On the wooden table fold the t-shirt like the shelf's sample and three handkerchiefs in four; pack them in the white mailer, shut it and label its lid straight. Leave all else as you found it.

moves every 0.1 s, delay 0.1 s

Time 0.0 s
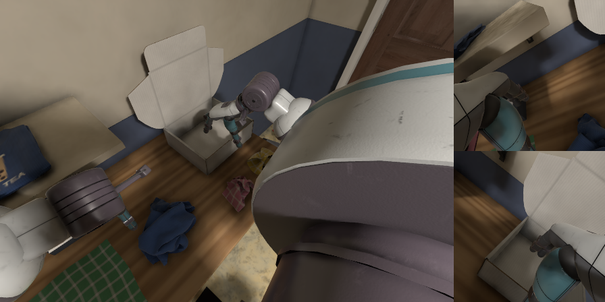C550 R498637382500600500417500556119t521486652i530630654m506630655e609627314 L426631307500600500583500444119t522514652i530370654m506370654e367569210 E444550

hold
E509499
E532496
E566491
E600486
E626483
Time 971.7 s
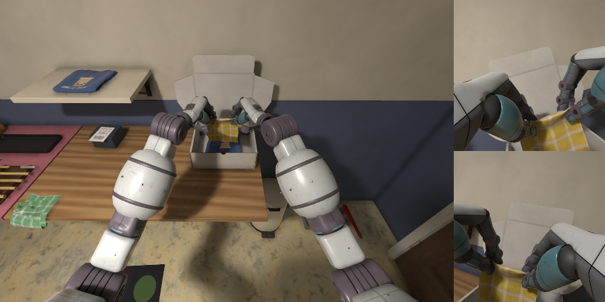C543 R509616422452574547497445584000t521550655i530569655m505568655e582642282 L488616422539578550498555416000t521450654i529432656m506434655e424644280 E500543

R503505518501500499500 L502504518501500500500
R503505520501501499500 L503504520
R503503521501501499500 L503503520502499500500
R503504520501501499500 L502503520
R503504520 L502504520e496490513
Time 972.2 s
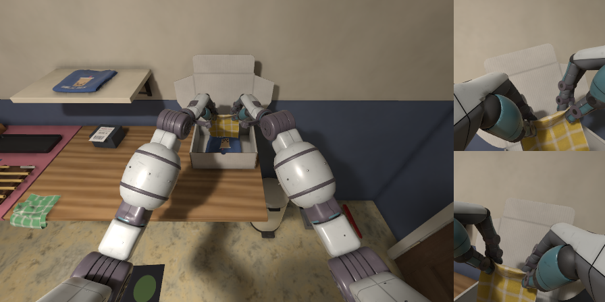C543 R510618433454574549497444583000t521550655i530569655m505568655e580638288 L490619432538577551499556417000t521450654i529432656m506434655e427640286 E500543

R503503520502500499500 L502503521501500500500e488486516
R503504520 L501504520502500500500e492487514
R503505520501501499500 L502505520
R503504520501501499500 L503504520
R503506519501501499500 L502506519501500500500
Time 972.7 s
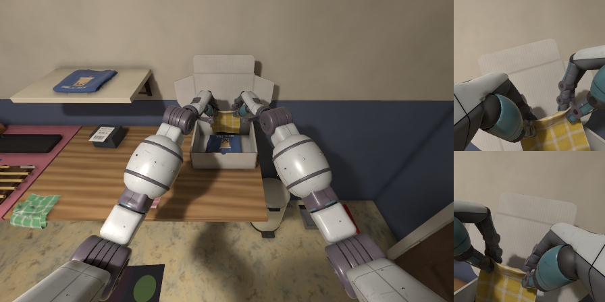C543 R512621443455574550496442582000t521550655i530569655m505568655e579633295 L491621443538576553499558418000t521450654i529432656m506434655e426634294 E500543

R502508519502501499500 L501508518502500499500
R500510518 L500510517
R500511517502500500500 L499512517502500500500
R500512517 L499511517
R501512517501500500500 L500512517
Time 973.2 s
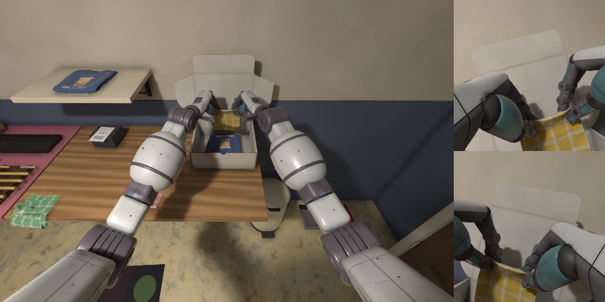C543 R512626453456573552496440580000t521550655i530569655m505568655e577629300 L491626453539574555499560420000t521450654i529432656m506434655e428630299 E500543

R500511517502500500500 L500512517501499500500
R500513517 L500512517502499500500
R500513517 L500513517502500500500
R500512516501500500500 L499512516
R500514513 L499514513501500500500
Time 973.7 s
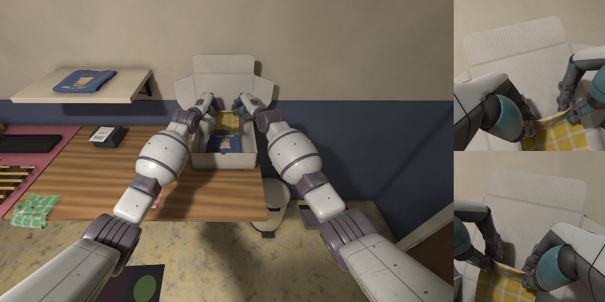C543 R512632462456572554496439579000t521550655i530569655m505568655e576623306 L491632462538573557499562421000t521450654i529432656m506434655e431626304 E500543

R501517509501501500500 L500517509
R501518505 L500518505
R500517501 L500517501
R500516495499500500500 L500517495499500500500
R501516490497500500500 L500515490497500500500
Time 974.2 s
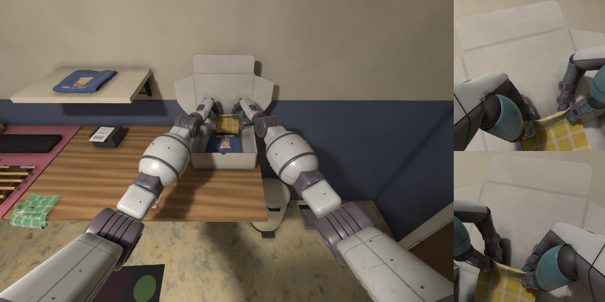C543 R512641464456572554497438579000t521550655i530569655m505568655e575623306 L491641464539573557499562421000t521450654i529432656m506434655e432625304 E500543

R501513486496500500500 L499513486496500500500
R500512484495500500500 L500512484495500500500
R500512483495500500500 L500513484495500500500
R500512484495500500500 L500512484495500500500
R501513485494500500500 L500513484494500500500
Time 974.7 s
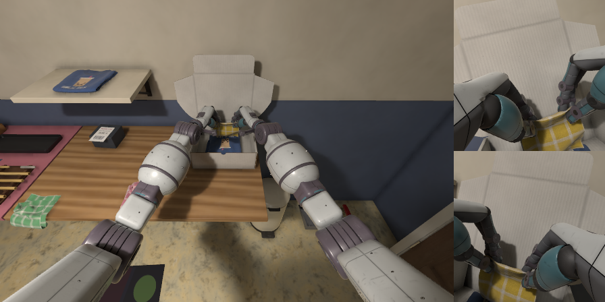C543 R512648456456576548497445583000t521550655i530569655m505568655e575629300 L491648456539577550499555416000t521450654i529432656m506434655e431631299 E500543

R500513485493500500500 L500512485493500500500
R500513485493500500500 L500513485493500500500
R500513485493500499500 L500513486492500500500
R501514486492500499500 L500514486492500500500
R501514487492500500500 L500514486492500500500
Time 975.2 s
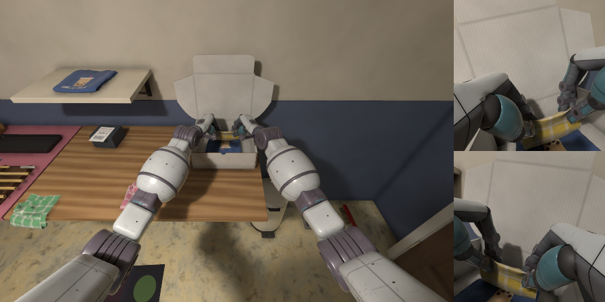C543 R512655448457582538497456590000t521550655i530569655m505568655e576633296 L491655448539583540500544410000t521450654i529432656m506434655e430634295 E500543

R501515487492499500500 L500516486492500500500
R500515487492499500500 L500514487492500500500
R500514487491500500500 L500514488492501500500
R500515487491500500500 L500514488492501500500e494500500
R500513490493500500500 L500513490493500500500e495500500
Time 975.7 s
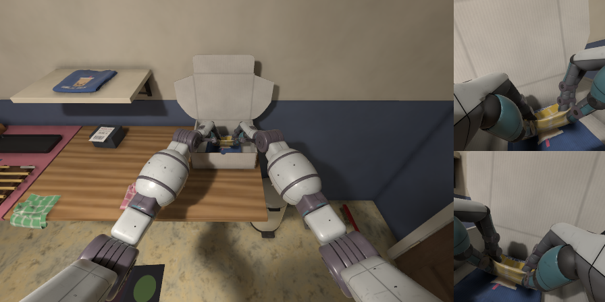C543 R512663440456586526497470595000t521550655i530569655m505568655e576634294 L491663440539588528499531405000t521450654i529432656m506434655e428635293 E500543

R500509493495500499500 L500508493495500500500
L500504496497500500500
R500501498
hold
hold
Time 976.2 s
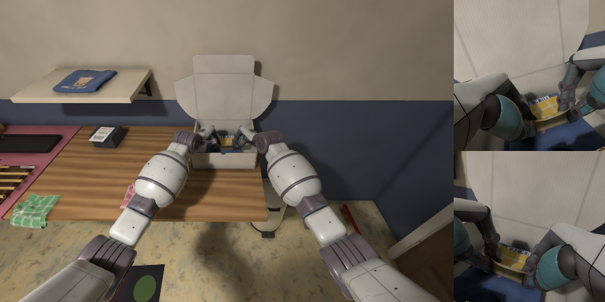C543 R512666438457588522496474596000t521550655i530569655m505568655e577635293 L491666438539589524499526403000t521450654i529432656m506434655e428635293 E500543

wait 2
Rt502517494i500489496m501495498 L500499500t502483494i500512495m500504497
R500499500t501505497i500498498m500502499 Lt501495497i500503497m500497498
R500498500t501492498i500507499m500509499 L499498500t500509498i500489500m500489499
Rt500487499i500510500m500511500 Lt500514499i500490499m500487500
R500498500t500485499i500510500m500511500 L500498499t500516500i500489499m500489501
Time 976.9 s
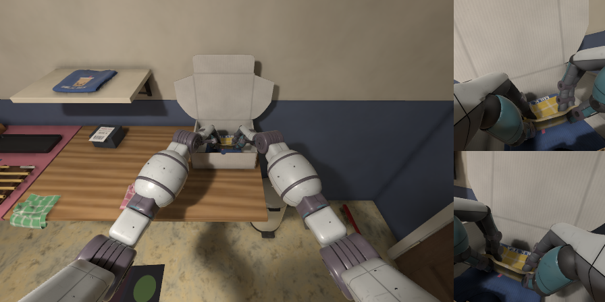C543 R513665438457588522496474597009t522545653i530574654m506575654e577635293 L491665438539589524499526403010t521455653i530425655m506425654e427635293 E500543

R500498499t500491500i500506500m500505501 Lt500509500i500496499
Rt500497500i500502500m500501500 L500499500t500503500m500499500
L500499500
R500497498501500501500i500499500 L500496497501500500500
R500493495502500501500 L500493495502500500500
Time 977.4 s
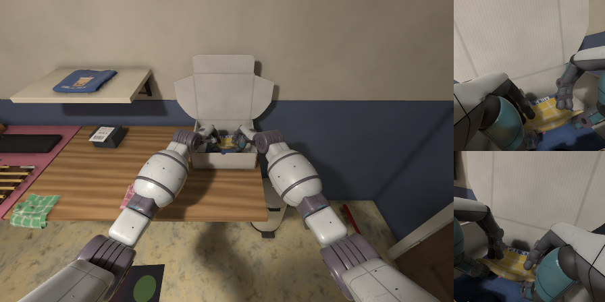C543 R512664437457587522496474596023t521536653i530580655m506580654e577635293 L491664437539589524499526404023t521464653i530420654m506420654e427636292 E500543

R501489493502500501500 L500490493502500500500
R500487492502500500500 L500487492502500500500
R501487492502500500500e508502494 L500486492503500500500
R500488492502500500500 L500487492
R500487493502500500500 L500487492502500500500
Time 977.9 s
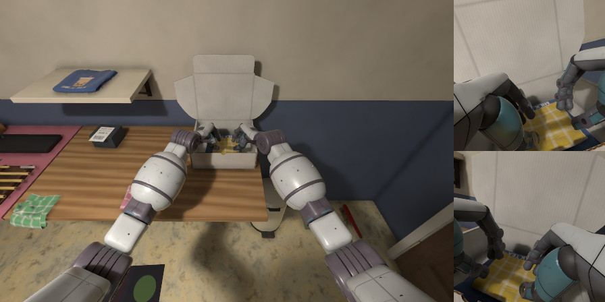C543 R513658434456586526497470595023t521536653i530579655m506580654e580637289 L491658433539588528499530405023t521464653i530420654m506421654e425638289 E500543

R499487492502500500500 L500487493502500500500
R500487492503500500500 L500487493503501500500
R500487492 L500486492
R500487492502500501500 L500487491502500500500
R501487493503500500500 L501488492503500500500
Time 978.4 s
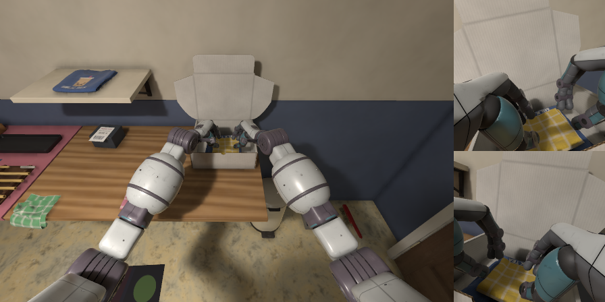C543 R513651430456585530497466594023t521536653i530579655m506580654e582639286 L491651429539587531499535406023t521464653i530420654m506421654e423640285 E500543

R500488492503500500500 L501489492503500500500
R500487492503500500500 L500487492503500500500
R500487491 L500486492502500500500
R500487491502499500500 L500488492502500500500
R500487492503499500500 L500487492503500500500
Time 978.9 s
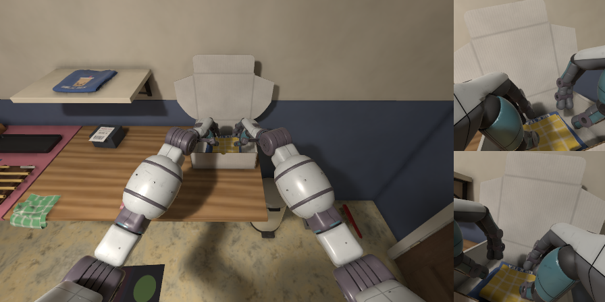C543 R513644425456583534497461592023t521536653i530579655m506580654e584641282 L491644425539585536499539408023t521464653i530420654m506421654e422642282 E500543

R500488491503500501500 L499488490503500500500
R498488483506500502500 L496487482506500500500
R496487474509499502500 L493486474508500500500
R495487468510498503500 L490487468510500500500
R495486467510498503500 L490486467511500500500
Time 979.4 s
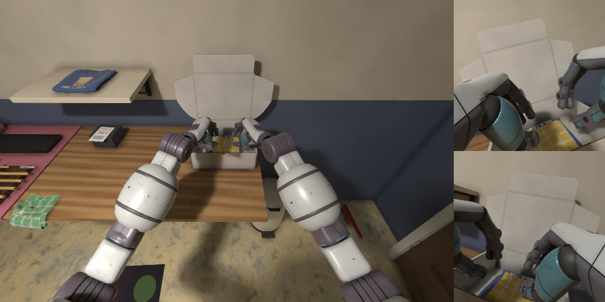C543 R511637415453577543497450587023t521536653i530579655m506580654e586646272 L489637415538580546499550413023t521464653i530420654m506421654e418647271 E500543

R494493465511498502500 L490494464511500500500
R492501462511499501500 L491502462511501500500
R490504459511500501500 L491505459511501500500
R489503458511500501500 L491504458511500500500
R490504458512500500500 L490504458511500501500
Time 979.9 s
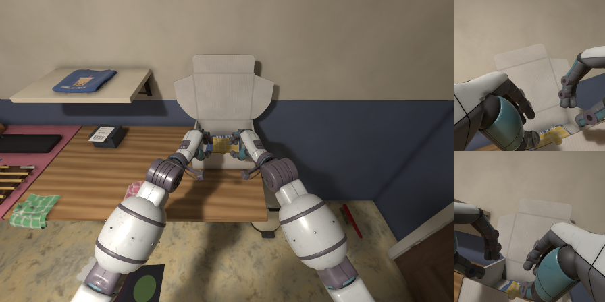C543 R508635396451567557497434575023t521536653i530579655m506580654e585655250 L484635396539570561499566425023t521464653i530420654m506421654e413654246 E500543

R490505459512500500500 L491505459512500501500
R489509463511500500500 L490509463511500500500
R488512466509500500500 L489514466510500500500
R488514467509500500500 L488515468509500500500
R488514467509499501500 L489515467509500500500
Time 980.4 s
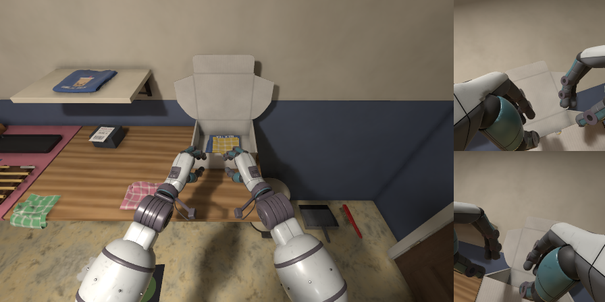C543 R503639379452556567497422563023t521536653i530579655m506579654e580660230 L478639379538558572499578438023t521464653i530420654m506421654e412657225 E500543

R488514467509499501500 L489514467509500500500
R489513470509500501500 L490514469508501500500
R493509481 L494509481505500500500
R497504494502500500500 L497504494502500500500
L500501501
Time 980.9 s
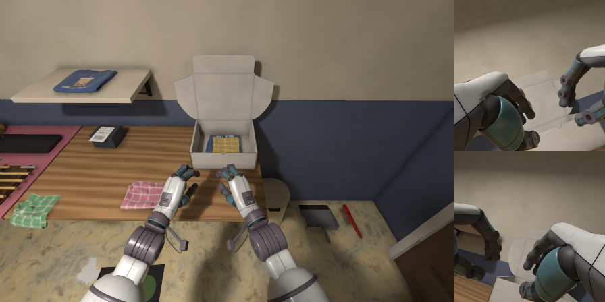C543 R498643366451546574498414551023t521536653i530579655m506579654e575661212 L474643365538548579499586448023t521464653i530420654m506421654e413657204 E500543

hold
hold
hold
R499499498
hold
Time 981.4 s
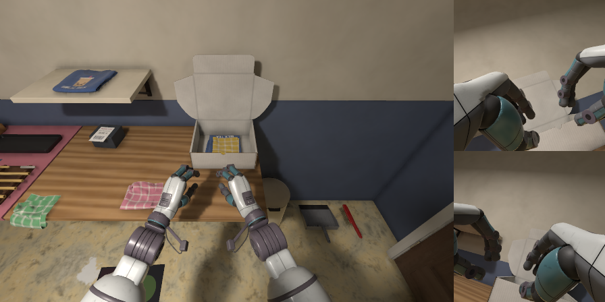C543 R498644365451546574498414552023t521536653i530579655m506579654e575661212 L474644365538548579499585448023t521464653i530420654m506421654e412656204 E500543

hold
hold
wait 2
B500502500
B500506500
B500511500
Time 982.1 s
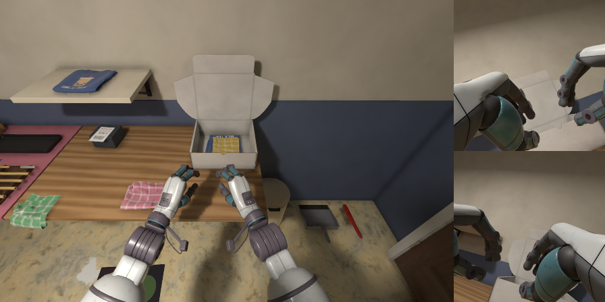C543 R497644365451546574498414552023t521536653i530579655m506579654e574661211 L474644365538549579499585448023t521464653i530420654m506421654e411656204 E500543

B500516500
B499520500
B499523500
B499526500
B500530500
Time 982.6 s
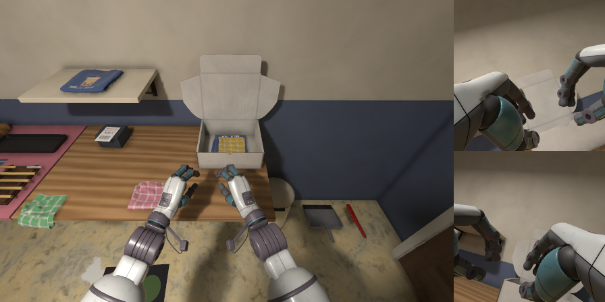C543 R498644365451546574498414552023t521536653i530579655m506579654e573661211 L474644365538549579499585448023t521464653i530420654m506421654e410656204 E500543

B500533500
B500535500
B499537500
B499538500
B499539500
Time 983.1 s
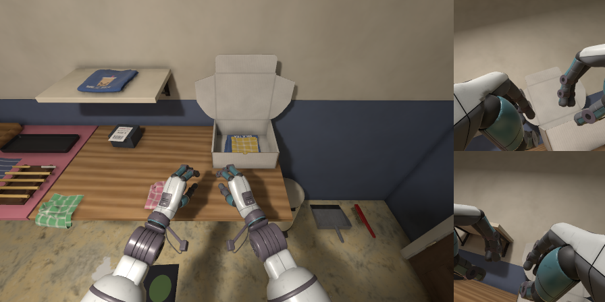C543 R498644365451546574498414552023t521536653i530579655m506579654e573661211 L474644365538549579499585448023t521464653i530420654m506421654e410656203 E500543

B499539501
B499539501
B499539500
B500538500
B500536500
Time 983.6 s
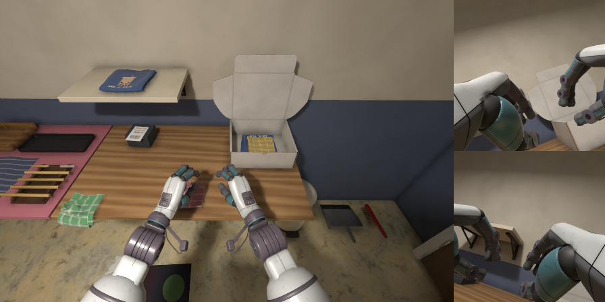C543 R498644365451546574498414552023t521536653i530579655m506579654e573661211 L474644365538549579499585448023t521464653i530420654m506421654e410656204 E500543

B499533500
B499530500
B500527500
B500524500
B499521500
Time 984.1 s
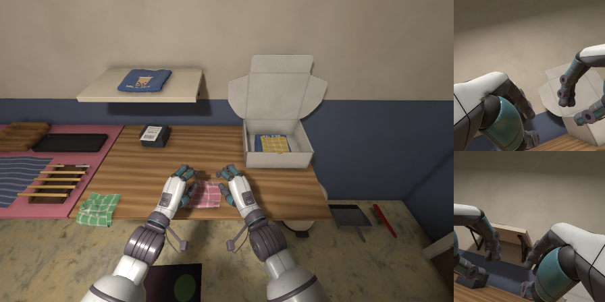C543 R498644365451546574497414552023t521536653i530579655m506579654e574661212 L474644365538548579499585448023t521464653i530420654m506421654e411656204 E500543

B499516500
B500512500
B500507500
hold
hold
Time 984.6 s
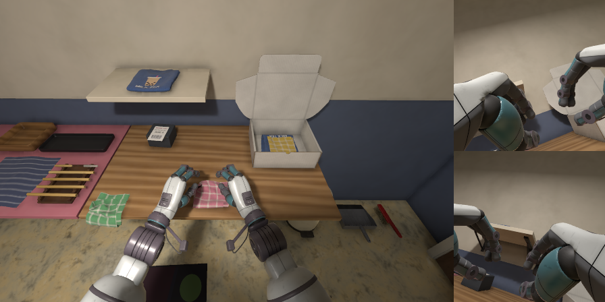C543 R498644365451546574497414552023t521536653i530579655m506579654e575661211 L474644365538548579499585448023t521464653i530420654m506421654e412656204 E500543

hold
hold
hold
hold
R499505494502500500500t500497500i500504500m500504500 L501505494502500500500t500504500i500496500m500496500
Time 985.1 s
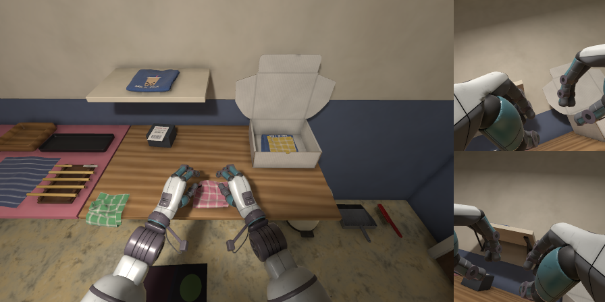C543 R498644365451546574498414552023t521536653i530579655m506579654e575661211 L474644365538549579499585448023t521464653i530420654m506421654e412656204 E500543

R499510487505500500500t500493500i500507500m500507500 L502510487505500500500t500507500i500492500m500492500
R499517479509500500500t500490500i500510500m500510500 L503517479509500500500t500511500i500489500m500489500
R498520474511500500500t500489500i500511500m500511500 L503519475512500500500t500512500i500489500m500488500
R497525473512500500500t500488500i500512500m500511500 L503525473512500500500t500512500i500489500m500489500
R497526474512500500500t500490500i500509500m500509500 L503526473512500500500i500492500m500492500
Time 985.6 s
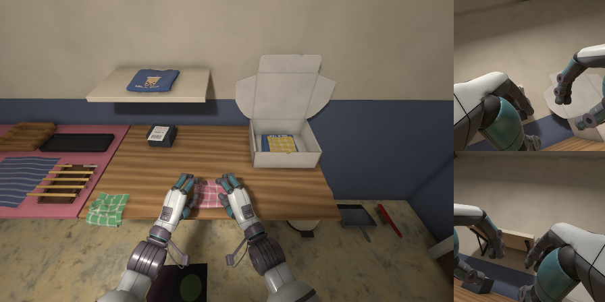C543 R497651356451536579497408540045t521526653i530590655m506591654e573660200 L475651356538537585499592460047t521476653i530408654m506408654e420656191 E500543

R498528476512500500500t500494500i500506500 L502528476512500500500
R499529478511500500500 L502529478511501500500
R500530479510500500500 L501530479510501500500
R500530479510500500500 L500530479510500500500
R500531480511500500500 L500531480511500501500
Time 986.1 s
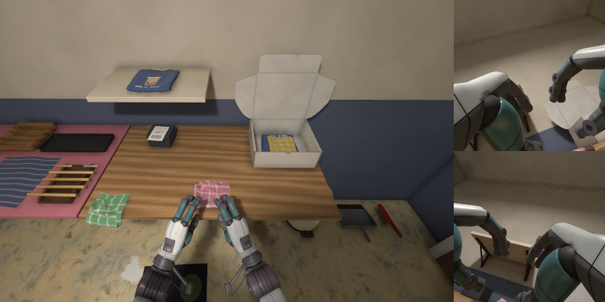C543 R496664344452519585497402521060t521518653i530598655m506598654e570659193 L475665344538520590499598479059t521482653i530402654m506402654e427656184 E500543

R500531484510500500500 L501531484510501501500e495502509
R500532493508499500500 L501532494508501500500e483503521
R499532503506499500500 L499532504506500500500e486505528
R499525516504500500500 L499525516504500500500
R500515526 L500516525
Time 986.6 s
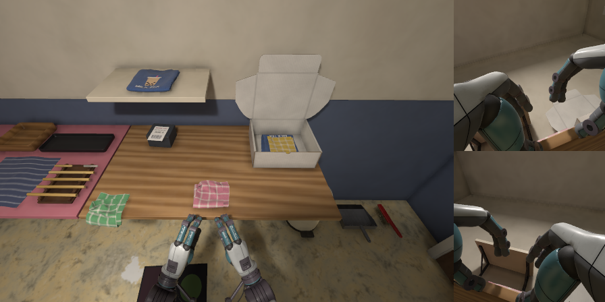C543 R497680340451506587498400505060t521518653i530598655m506598654e566661200 L476680340538505592498600495059t521482653i530402654m506402654e425658193 E500543

R500506532 L500506532
R500503533 L500503534
R500501534 L499501534
R500502533 L499502532
R500505525 L499505525
